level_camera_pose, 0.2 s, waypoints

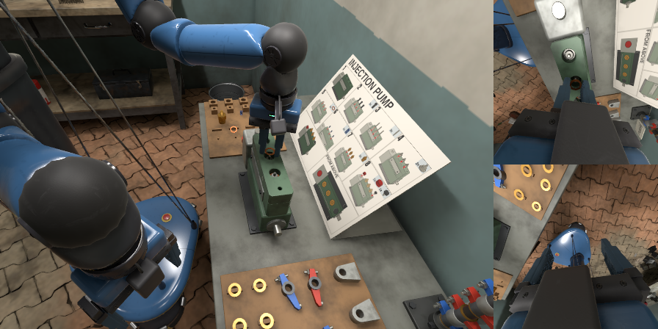R -136 409 124, 0 100 0, -56 0 -83, 94. L 65 405 420, 0 100 0, 97 0 -24, 23. Base. Camera 590, 2 74 67, 100 -3 0
R466602281500600500444500417094 L516601355500600500597500476023 B500500500

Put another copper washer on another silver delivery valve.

L516603355500600500597500476022
